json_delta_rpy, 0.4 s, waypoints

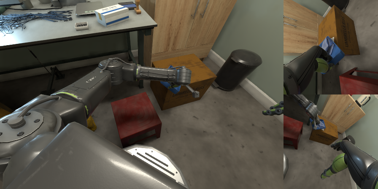R 344 -251 686, 0 1 -100, 91 41 0, 96, tips 15 -12 123, 21 106 124, 4 106 125, -13 107 122, -28 104 102. L 567 87 454, 1 42 -91, -97 21 9, 0, tips 15 -41 124, 20 -54 125, 4 -52 126, -12 -50 122, -27 -52 109. Camera 86 33 981, 53 28 -80, 46 -89 0

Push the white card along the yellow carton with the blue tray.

{"right": {"position": {"x": -0.1, "y": 0.0, "z": 0.0}, "rotation": {"roll": -0.1, "pitch": -0.1, "yaw": 0.0}}, "left": {"position": {"x": -13.5, "y": 13.2, "z": 0.8}, "rotation": {"roll": 0.1, "pitch": -0.1, "yaw": 0.1}, "thumb": {"thumb_x": -1.8, "thumb_y": -31.1, "thumb_z": -16.0}, "index": {"index_x": -0.9, "index_y": 23.0, "index_z": -12.4}, "middle": {"middle_x": 0.9, "middle_y": 12.2, "middle_z": -7.1}, "ring": {"ring_x": 0.7, "ring_y": 4.1, "ring_z": -2.8}, "little": {"little_x": 0.1, "little_y": 0.2, "little_z": -0.1}}}
